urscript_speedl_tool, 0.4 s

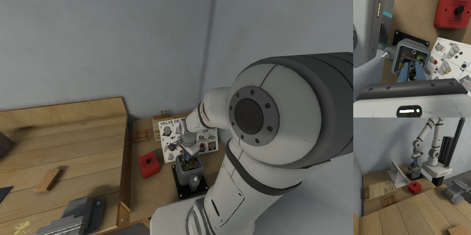R 51 560 348, 0 100 -1, -62 1 79, 16. Base. Camera 785, 0 64 77, 100 0 0

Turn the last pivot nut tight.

speedl(in_tool([0.000, -0.001, 0.000, -0.01, 0.00, 2.07]), a=5)
rq_move(254)
set_base([0.000, 0.000, 0.000])
